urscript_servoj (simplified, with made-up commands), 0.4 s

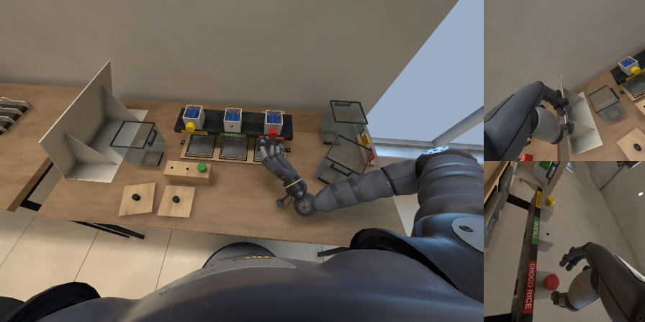R joints 51 52 -117 115 -82 -81 61, 468 -177 912, 97 -24 1, 21 87 44, 47, tips 15 16 124, 24 77 125, 6 78 125, -10 40 66, -22 39 60. L joints 125 106 -90 128 91 -72 15, 399 409 1176, 25 -4 -97, -95 16 -25, 16, tips 15 -31 124, 24 -62 125, 7 -62 125, -9 -40 66, -21 -39 60. Torso joints 710. Base. Camera 118 -11 1406, 52 -8 -85, -16 -99 0
right: servoj([0.8948, 0.9084, -2.0500, 1.9990, -1.4276, -1.4165, 1.0654])
right: rq_move(131)
right: set_thumb([0.015, 0.016, 0.124])
right: set_index([0.024, 0.077, 0.125])
right: set_middle([0.006, 0.078, 0.125])
right: set_ring([-0.010, 0.040, 0.066])
right: set_little([-0.022, 0.039, 0.060])
left: servoj([2.1744, 1.8475, -1.5635, 2.2339, 1.5907, -1.2570, 0.2620])
left: rq_move(212)
left: set_thumb([0.015, -0.031, 0.124])
left: set_index([0.024, -0.062, 0.125])
left: set_middle([0.007, -0.062, 0.125])
left: set_ring([-0.009, -0.040, 0.066])
left: set_little([-0.021, -0.039, 0.060])
set_torso([0.710])
set_base([0.000, 0.000, 0.0000])

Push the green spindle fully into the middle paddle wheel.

right: servoj([0.8911, 0.8938, -2.0313, 2.0364, -1.3610, -1.3999, 1.0390])
right: rq_move(126)
right: set_thumb([0.014, 0.015, 0.124])
right: set_index([0.024, 0.078, 0.125])
right: set_middle([0.007, 0.079, 0.125])
right: set_ring([-0.010, 0.040, 0.065])
right: set_little([-0.021, 0.039, 0.060])
left: set_thumb([0.015, -0.030, 0.124])
left: set_middle([0.007, -0.063, 0.125])
left: set_ring([-0.010, -0.040, 0.066])
left: set_little([-0.021, -0.039, 0.059])
set_base([0.000, 0.000, -0.0001])
